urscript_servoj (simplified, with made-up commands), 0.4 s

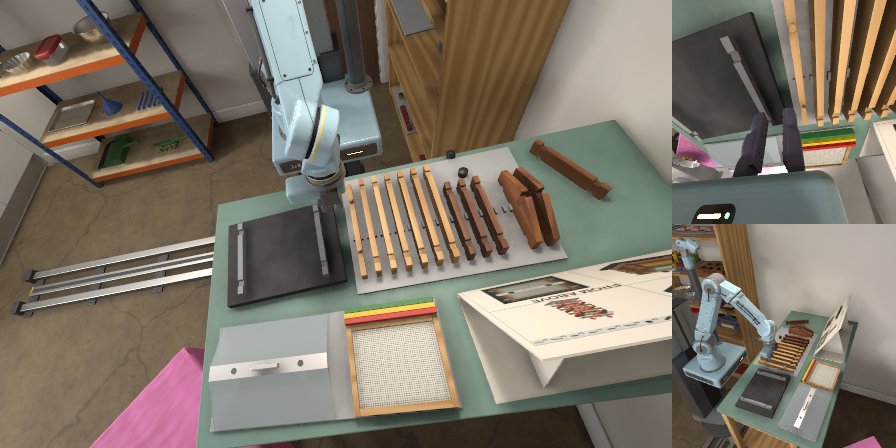R joints -23 20 -14 119 -6 49 -10, 468 79 133, 0 0 -100, -1 100 0, 18. Torso joints 497. Base. Camera 821 139 650, -51 -11 -86, 11 98 -19
servoj([-0.3966, 0.3427, -0.2527, 2.0700, -0.0972, 0.8618, -0.1727])
rq_move(189)
set_torso([0.497])
set_base([0.000, 0.000, 0.0000])

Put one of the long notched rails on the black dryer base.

servoj([-0.4438, 0.4519, -0.2143, 2.0957, -0.0110, 0.7002, -0.0789])
